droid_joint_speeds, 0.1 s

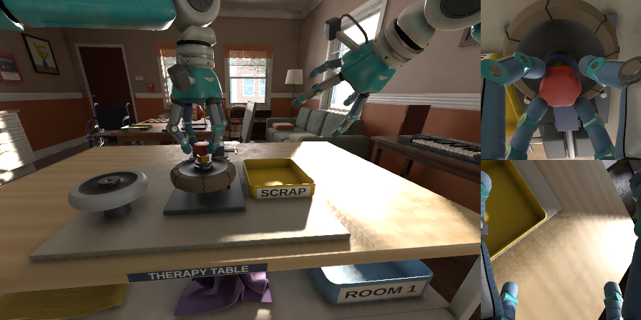R joints 43 51 -22 121 -137 80 -53, 548 -241 215, 77 23 -60, 28 -96 0, 126, tips 0 -73 123, 72 0 123, 0 72 123, -72 0 123. L joints 88 20 -64 69 -94 97 -168, 501 18 143, -2 0 -100, -60 80 1, 41, tips 0 28 123, 26 0 122, 0 -26 122, -26 0 122. Torso joints 460. Camera 169 -12 233, 93 -12 -35, -13 -99 0

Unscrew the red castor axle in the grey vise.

[0.00, 0.00, 0.00, 0.00, 0.00, 0.00, 0.00, 0.00, 0.000, 0.000, 0.000, 0.000, 0.000, 0.000, 0.000, 0.000, 0.000, 0.000, 0.000, 0.000, 0.01, -0.02, 0.00, -0.03, 0.01, 0.01, -0.04, 0.73, 0.000, 0.000, 0.000, 0.000, 0.000, 0.000, 0.000, 0.000, 0.000, 0.000, 0.000, 0.000, 0.000]
